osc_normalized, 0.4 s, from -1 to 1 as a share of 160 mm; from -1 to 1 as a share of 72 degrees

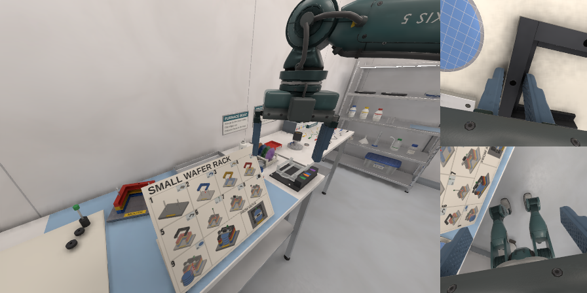R 413 -56 376, 0 0 -100, 0 -100 0, 110. L 56 691 25, 0 -1 -100, -65 -76 0, 25. Base. Camera 119 20 521, 88 19 -44, 21 -98 0

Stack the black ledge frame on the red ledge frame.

[0.000, 0.000, 0.000, 0.000, 0.000, 0.000, -1.00, -0.001, -0.001, 0.014, 0.000, 0.000, 0.000, 1.00, 0.000, 0.000, 0.000]
